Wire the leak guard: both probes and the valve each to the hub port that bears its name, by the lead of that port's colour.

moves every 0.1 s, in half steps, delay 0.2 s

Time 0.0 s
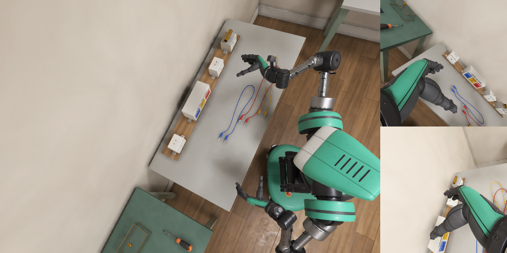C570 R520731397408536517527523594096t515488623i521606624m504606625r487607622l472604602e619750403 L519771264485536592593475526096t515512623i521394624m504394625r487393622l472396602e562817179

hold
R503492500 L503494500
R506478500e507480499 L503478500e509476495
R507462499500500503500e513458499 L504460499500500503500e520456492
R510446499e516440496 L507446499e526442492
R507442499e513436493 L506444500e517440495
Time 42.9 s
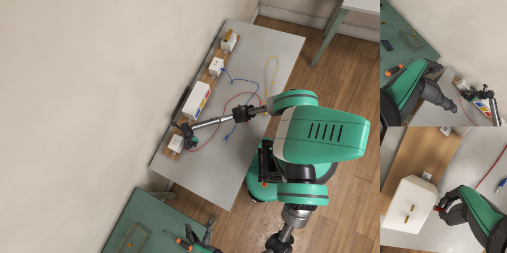C570 R430832322461567437546574550005t513540623i524560626m506560624r490543556l478542551e517796360 L460758218485535592594475525096t515512623i521394624m504394625r487393622l472396602e548797190

hold
hold
hold
hold
R494500502t504517493i498489496m500493497
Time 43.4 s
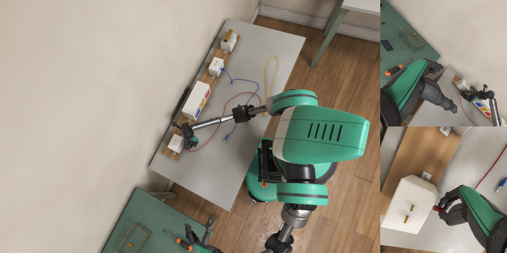C570 R430832322460567437545574550005t514540623i524560626m506560624r490543556l478542551e518797360 L459758218485536592594475525096t515512623i521394624m504394625r487393622l472396602e548797190

R491500505t505526488i497484494m500488495
R488500507t506528486i497483493m500487494
R484498508t506528486
R480498510t505525488i497484494m499488494
R478500511t504520492i497487495m499490496r500500501
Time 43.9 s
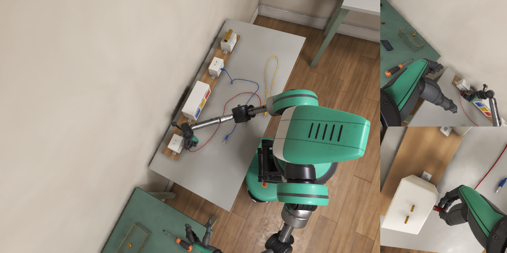C570 R430832322461567437546574550004t513541623i524560625m506560624r490543556l478542551e517796360 L460758218485535592594475525096t515512623i521394624m504394625r487393622l472396602e548797190

R477500513t504514494i497489496m500493497r500499501l500500501
R475500514t504509497i498492497m501495498r500499502l501499502
R473500515t504503499i498494498m502498499r500499503l501499503
R470500516
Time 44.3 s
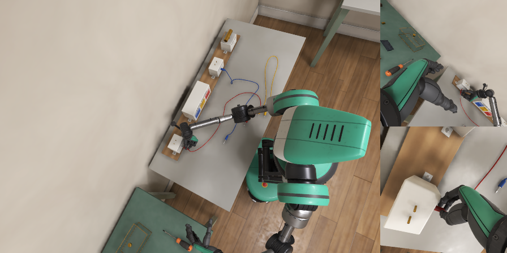C570 R429832323462567436546573550003t512542622i524560626m504560624r490543557l478542551e516794359 L460758218485535592594475525096t515512623i521394624m504394625r487393622l472396602e548797190

R468502517i499494499r500499503l500499503
R465502520t503503500r500499503
R464502523
R462504523
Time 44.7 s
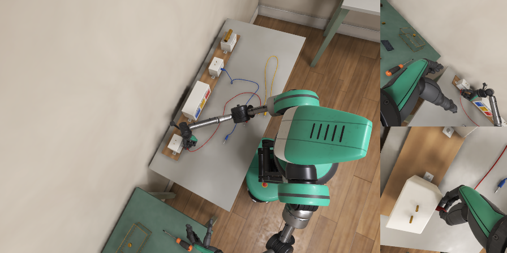C570 R428831323463567436547573550005t513541622i524562626m504562625r490542560l479540554e515793359 L461757218485535592594475525096t515512623i521394624m504394625r487393622l472396602e548797190

R483506505i499497499l501500501
R494504500i500499499
hold
hold
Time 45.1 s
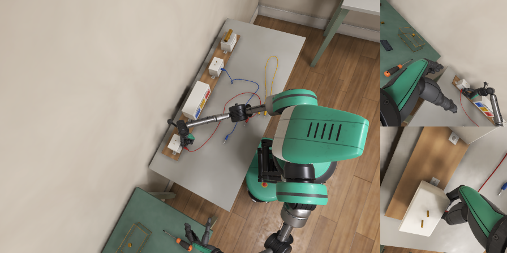C570 R424831326461567437546574549002t510541623i523556625m507561624r490541562l478540556e513790359 L459758219485536592594475525096t515512623i521394624m504394625r487393622l472396602e547797190

R496502501t503502500
R500500500t501500500i500499500m500499500
R502500499t500499500i500501500m500501500
R503500497t500498500i500502500m500502500
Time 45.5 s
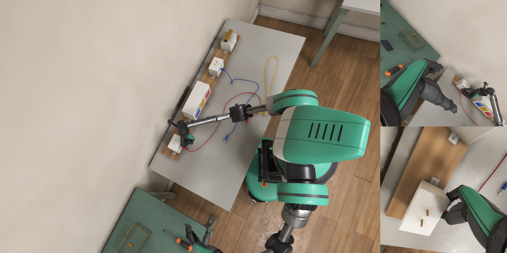C570 R424831326460567437546574550002t511541623i523556624m507561624r490541562l479540557e514790359 L459758218485536592594475525096t515512623i521394624m504394625r487393622l472396602e548797190

R510504492t500498500i500503500m500502500
R516508487t500497500i500504500m500503500
R520510486t500492500i500506500m500505500r500500501
R519508484t502490500i500506500r500500502l500500502
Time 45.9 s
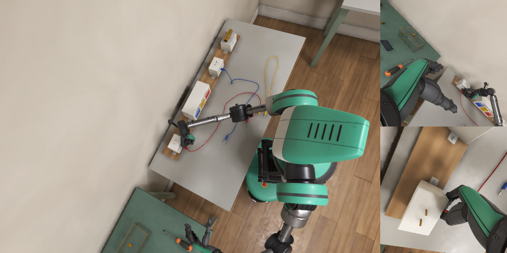C570 R424831326460567437545574550006t511539623i523558624m507563625r490541562l479540557e515792359 L459758218485536592594475525096t515512623i521394624m504394625r487393622l472396602e548797190

R513506490t504490501i500505501m500502501
Rt503495501i501502501m500499501r500500502
Rt502499501m500497501l500500501
Rr500499501
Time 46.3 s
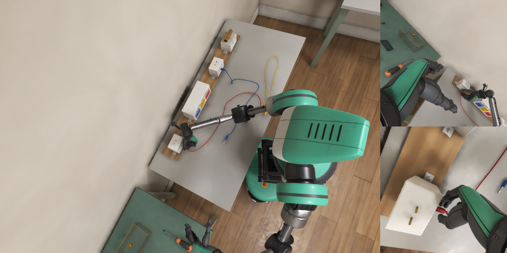C570 R428833323460567437545574550024t514528624i523565625m507568625r490541564l479540558e517796359 L459758218485536592594475525096t515512623i521394624m504394625r487393622l472396602e548797190

Rr500499501
Rt500501500l500499501
R499500498
hold
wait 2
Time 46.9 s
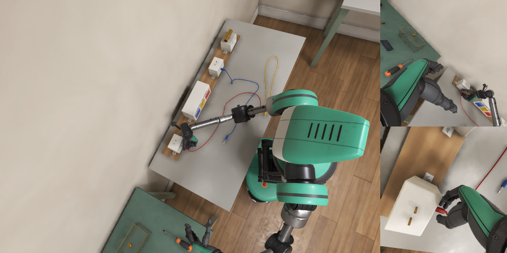C570 R428833323460567437545574550022t515528625i524565625m507565626r490540566l478539560e517796359 L459758218485536592594475525096t515512623i521394624m504394625r487393622l472396602e548797190

Rt500501500i500499500
R503498501t500503500i500497500m500497500
Rt500505499i499498500m499497499
Rt501513496i499494498m499492497r500501498l501501498
Rt500504499i500498499m500497499r500501500l501500500
Rt501509498i500495499m500495499r500500498l500501498
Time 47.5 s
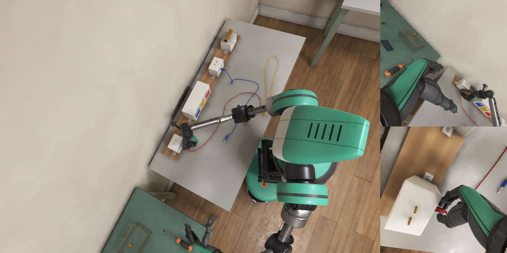C570 R428833323460567437545574550016t515532624i524563625m506562625r490540566l478539560e517796359 L459758218485536592594475525096t515512623i521394624m504394625r487393622l472396602e548797190

Rt502517494i499492498m500492497r500500497l500500497
Rt503524490i498489496m499488494
Rr500500497l501501498
Rt502516494i499492497m499491496r500500497l501501498
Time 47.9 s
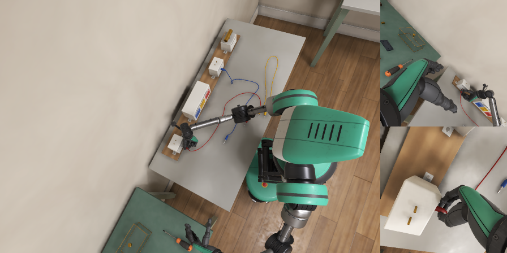C570 R428833323460567437545574550008t515537623i524559624m506559624r490540562l479539556e517796359 L459758218485536592594475525096t515512623i521394624m504394625r487393622l472396602e548797190

Ri499493498m500492497l501501498
Rr500500497l500500498
Rl500500498
hold
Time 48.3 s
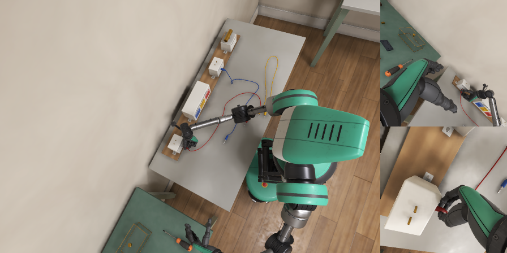C570 R428833323460567437545574550008t515537623i524559624m506559624r490540560l479540554e517796359 L459758218485536592594475525096t515512623i521394624m504394625r487393622l472396602e548797190

Rt502520492i498490496m499490495r499501498l500501498
R497500503t504531485i497484494m499484492
R494498507t505533483i497483493m499483491
R492496507t506536481i497482493m499482491r500502499
R489496511t507540477i497479491m499479489
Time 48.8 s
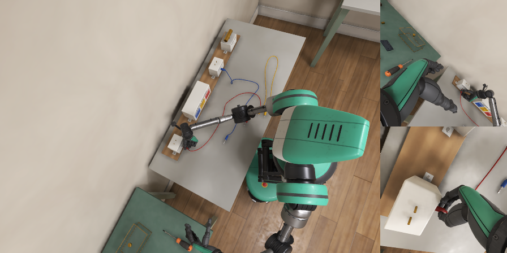C570 R428833323460567437545574550007t514537623i523559624m506559624r490541557l479541552e517796359 L459758218485536592594475525096t515512623i521394624m504394625r487393622l472396602e548797190

R487498510t509544472i496477489m502477487
R487498510t511546470i496475488m503476486
R484498513m500475485
R482498514t509543472i495476488m500475486
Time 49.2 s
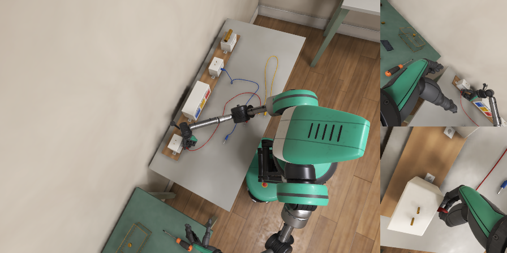C570 R427833323461567437546574550006t513538623i524558625m505559625r490543556l478541551e516794359 L459758218485535592594475525096t515512623i521394624m504394625r487393622l472396602e548797190

R482498514t508541476i496477489m499476487
R482500515t507538479i497478490m500478488
R482500515t507536481i497479491m500479489
R482500514t506534483i499480492m500480490
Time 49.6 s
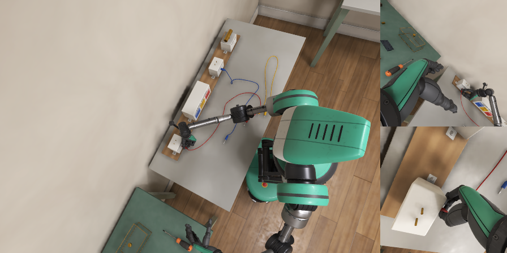C570 R425832324461567437546574550006t513538623i523559625m505559626r490543556l478541551e515792359 L459758218485535592594475525096t515512623i521394624m504394625r487393622l472396602e548797190

R485498512t507534483i502481492
Rt507532484i499481492m502481490
Rt509531485i496484493m506483491
Rt509529487i496485494
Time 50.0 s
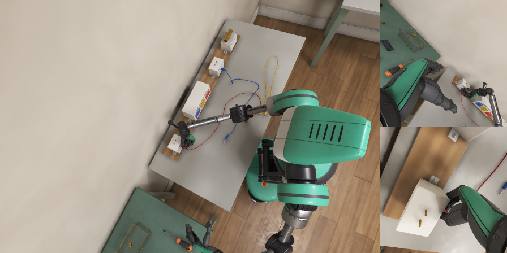C570 R424832325461567437546574550005t510538623i525558625m499559626r490543556l478541551e514790358 L460758218485535592594475525096t515512623i521394624m504394625r487393622l472396602e548797190

Rt508526489i497486495m505484492
R496498506t507523491i497488495m499484492
R504498499t508521492i498489496m497486493
R507498497t508519494i499490497m498487494
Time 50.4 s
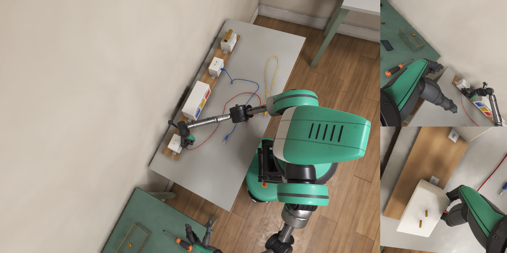C570 R424832325461567437546574550007t509537623i523558625m508560627r490543556l478541551e514790358 L460758218485535592594475525096t515512623i521394624m504394625r487393622l472396602e548797190

R509498496t507515495i499492497m500489495
R509500496t506513496i499493498m500490496l500501499
R506498498t504515496
R502498499t503516495
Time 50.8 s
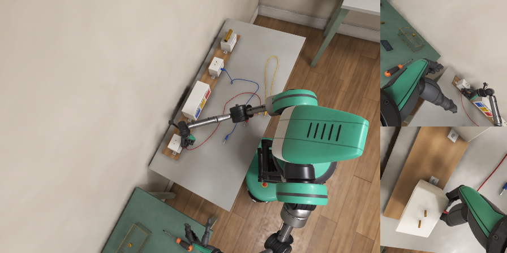C570 R425832325460567437545574550008t511536624i524557625m507560627r490543556l478541551e515793359 L459758218485536592594475525096t515512623i521394624m504394625r487393622l472396602e548797190

Rt502517494
hold
hold
Rt501508498i499496499m499495498
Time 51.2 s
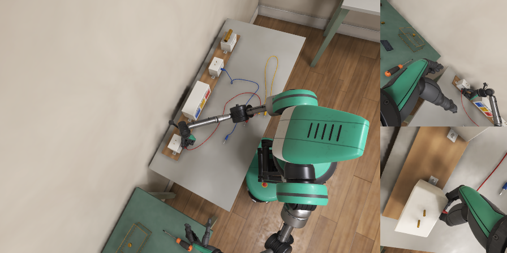C570 R425832325460567437545574550011t511534625i524558626m507561627r490543556l478542550e515792359 L459758218485536592593475525096t515512623i521394624m504394625r487393622l472396602e548797190

R502500499t500499500i500501500m500500499
R502498499t500499500m500501500
R504496499t500499500i500502500m500502500
Rt500498500i500502500m500502500
Rt500497500i500503500m500503500
Rt501494500i500506500m500505499r500498503l500498503
R501500502t503495500m499504499r500497504l500499503
Rt503497500m499502499r500498506l501498505
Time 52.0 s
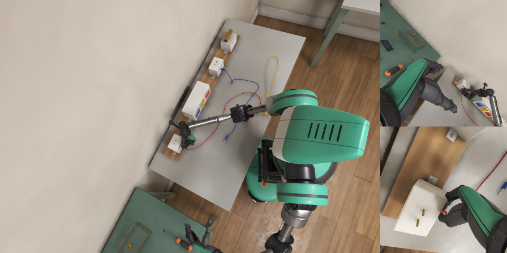C570 R425832325460567437545574550015t511532625i524561626m507563627r490543556l478542550e515793359 L459758218485536592594475525096t515512623i521394624m504394625r487393622l472396602e548797190

Rt502501500i500500499m499498500l500499503
R503494503t501500500i500500499m500499500l501498504
R510488509r500500502
R524478517505498502500t501498500i500502500m500501499r500500502l501499503e513518529
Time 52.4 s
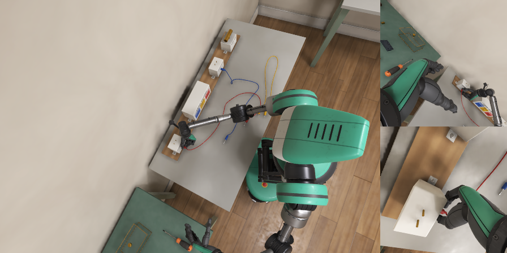C570 R425832325460567437545574550023t514528625i524566626m507566626r490540562l478540555e515793359 L459758218485536592594475525096t515512623i521394624m504394625r487393622l472396602e548797190

R538470522511494506500r500500502e522524551
R549470522523488515500t500499500r500500502e528524566
R557478514535482523500r500500502e533524562
R560484506546478529500l500501501
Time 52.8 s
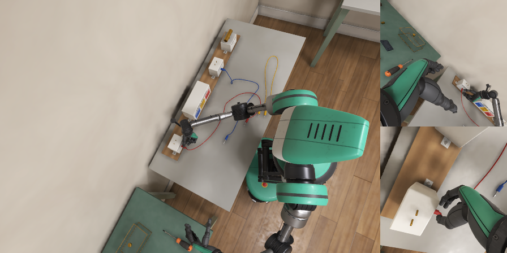C570 R431827329459569440541572555025t515527625i524567625m506566625r490540564l479538559e519797369 L459758218485536592594475525096t515512623i521394624m504394625r487393622l472396602e548797190

R562488504551476532500
R563488503553474531500e535524540
R564490505553472531500e534516543
R568492508551466527500e531504552
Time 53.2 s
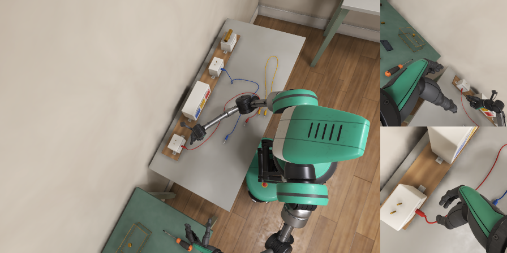C570 R442825331452576456520558579025t515527625i524567625m506566625r490540566l479539560e525801377 L459758218485536592594475525096t515512623i521394624m504394625r487393622l472396602e548797190

R573496510549460522500e530494559
R576502513547456512500e531488563
R579506514544450502500e531480563
R576508513540446493500e524466566
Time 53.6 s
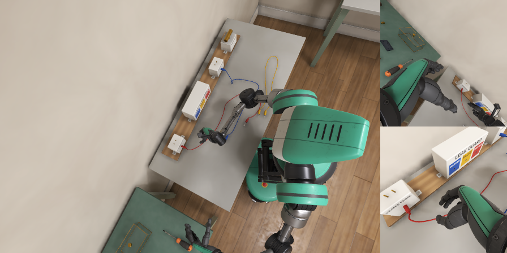C570 R456823334445579473490526596025t515527625i524567625m506566625r490540566l479539560e532803388 L459758218485536592594475525096t515512623i521394624m504394625r487393622l472396602e548797190

R576512513537446484500e522462562
R572514513534446476500e524464555
R570516514530446473500e524466546
R565518511527450470500e522470539
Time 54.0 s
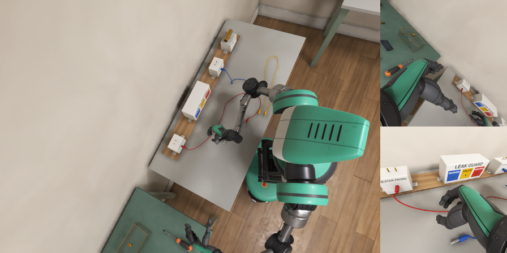C570 R473826337457588479454498589025t515527625i524567625m506566625r490540566l479539560e538797401 L459758218485536592594475525096t515512623i521394624m504394625r487393622l472396602e548797190

R560518511525454471500e518474530
R548514507521460472500e511478522
R539514506517468476500
R527510504511478483500
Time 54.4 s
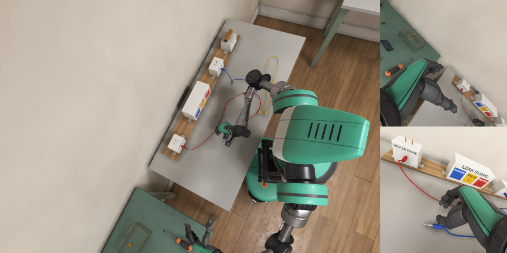C570 R489830340485598489422495562025t515527625i524567625m506566625r490540566l479539560e543789411 L459758218485536592594475525096t515512623i521394624m504394625r487393622l472396602e548797190

R519506504506488489500
R509502501504494494500
hold
hold
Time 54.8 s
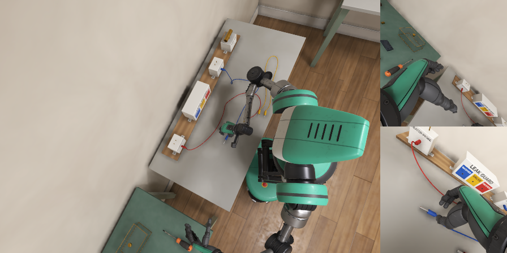C570 R495832341497600495414500550025t515527625i524567625m506566625r490540566l479539560e544788412 L459758218485536592594475525096t515512623i521394624m504394625r487393622l472396602e548797190

R500506500
R500514500
R500528500
R499536498
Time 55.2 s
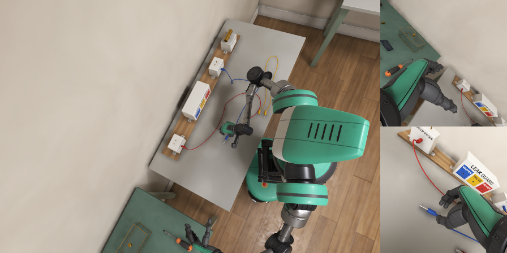C570 R495832341497600496413500550025t515527625i524567625m506566625r490540566l479539560e544788412 L459758218485536592594475525096t515512623i521394624m504394625r487393622l472396602e548797190

R499542498500498500500
R500540500
R498530501
R500520500498500501500t500503500i500498500m500498500
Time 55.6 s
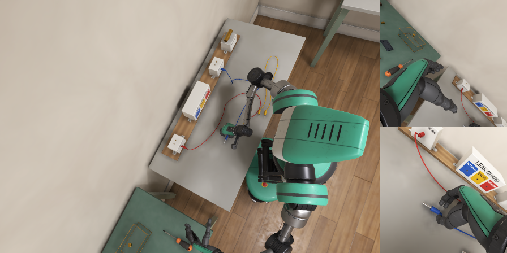C570 R495841340498600496413500549025t515527625i524567625m506566625r490540566l479539560e545791411 L459758218485536592594475525096t515512623i521394624m504394625r487393622l472396602e548797190

R500512500t500504499i500499500m500499500
Rt502510498i500497499m500497499r500500498l500500498
Rt502516496i499494499m500494498r500500497
R499510503t502518495i499493498m499493498l501500497
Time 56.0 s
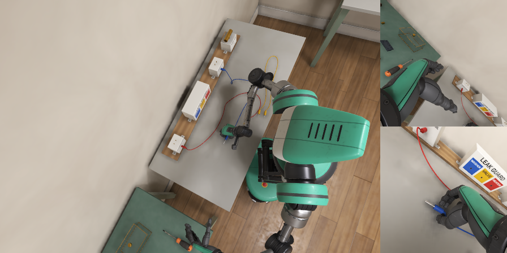C570 R494843340497600495413500549023t514527624i524566625m506566625r490540566l479539560e546791411 L459758218485536592594475525096t515512623i521394624m504394625r487393622l472396602e548797190

Rr500500497
R503508501i499495499m500496499r500500497l501501498
Rr500500497l500500498
Rm500496499r500500497l500500498
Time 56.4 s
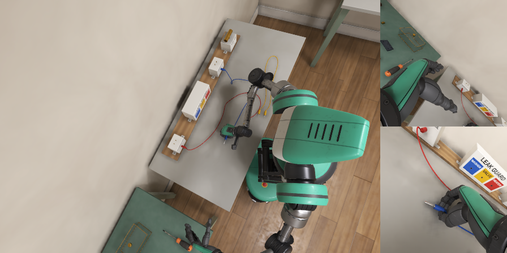C570 R494844340497600495413500549008t515538622i523561624m506560623r490540563l479539557e546792411 L459758218485536592593475525096t515512623i521394624m504394625r487393622l472396602e548797190

Rt501509497i500494499l500500498
Rm500496499r500501497l500501498
hold
Rt502511497m500495499r500501498l500501498
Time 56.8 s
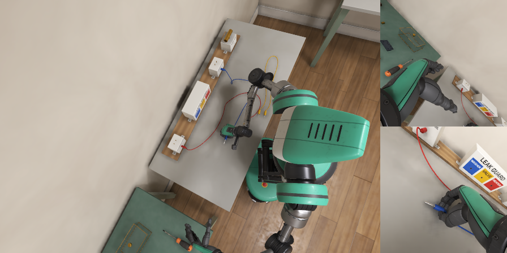C570 R494844340496600495413499549007t515538622i523561624m506560623r490540559l479540554e546792411 L459758218485536592594475525096t515512623i521394624m504394625r487393622l472396602e548797190

R502506499
R502500499
R500490500t501512496i499494498m499494498r499501499l500501499
R497468503498504501500e491486504
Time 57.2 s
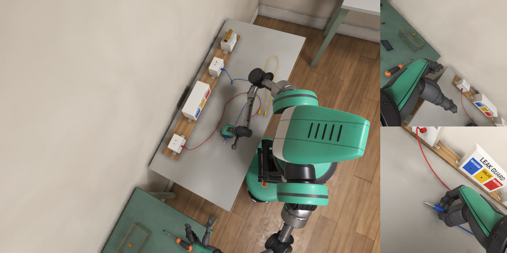C570 R494844340497600495413499549007t515538623i524561625m506560624r490541557l478541552e546792411 L459758218485536592594475525096t515512623i521394624m504394625r487393622l472396602e548797190

R492450507498510505500e489482504
R482452514494522513500i499493498r500501499
R472462522493536520500
R466468528491546527500
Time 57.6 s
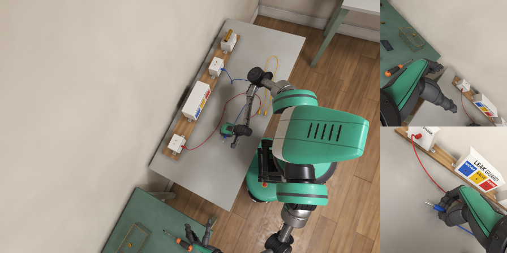C570 R492836342492599493417497556007t515538623i524561625m506559624r490542556l478542551e545789412 L459758218485536592594475525096t515512623i521394624m504394625r487393622l472396602e548797190

R463470532488552530500
R463472536483554528500
R465476537479554523500e500508494
R471480537472554517500e504504499
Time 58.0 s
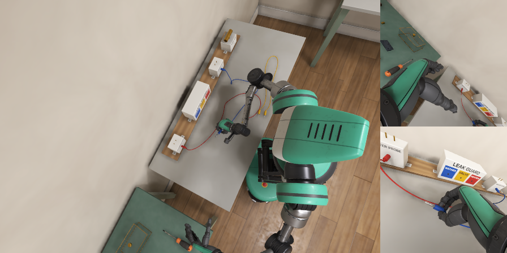C570 R484829348470595491444490582007t515538623i524561625m506559624r490543556l478542551e545792410 L459758218485536592594475525096t515512623i521394624m504394625r487393622l472396602e548797190

R478486538466552511500e513502506
R484492541461548504500
R489496543457544500500
R493498542452540497500
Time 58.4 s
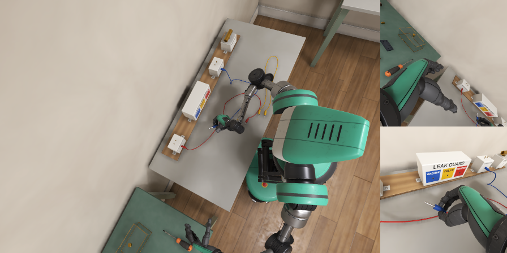C570 R478826356457589483478508597007t515538623i524561625m506559624r490543556l478542551e547792411 L459758218485536592594475525096t515512623i521394624m504394625r487393622l472396602e548797190

R496502540451536495500
R499504537452532493500
R502506532457528493500
R501504525464522495500e536472527
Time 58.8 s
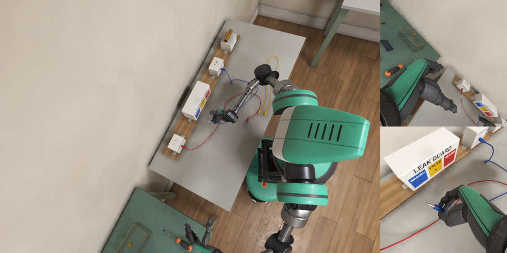C570 R477826364453581465505542591007t515538623i524561625m506559624r490543556l478542551e556790417 L459758218485536592594475525096t515512623i521394624m504394625r487393622l472396602e548797190

R502504521473516496500
R502502516481510496500
R503502507489506498500
R501500504493502498500
